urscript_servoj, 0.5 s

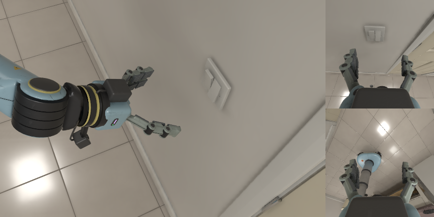R joints 29 0 85 0 -115 0, 515 -241 1100, 0 0 -100, 0 -100 0, 104. L joints -6 52 110 -2 -69 69, 479 587 1194, 61 61 -50, 71 -70 0, 104. Torso joints 705. Camera 553 272 1715, -11 50 -86, 94 33 7
servoj([0.5123, -0.0011, 1.4920, -0.0013, -2.0040, 0.0000]) # right
rq_move(0) # right
servoj([-0.1081, 0.9014, 1.9250, -0.0408, -1.2028, 1.2009]) # left
rq_move(0) # left
set_torso([0.705])

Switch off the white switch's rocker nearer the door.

halt
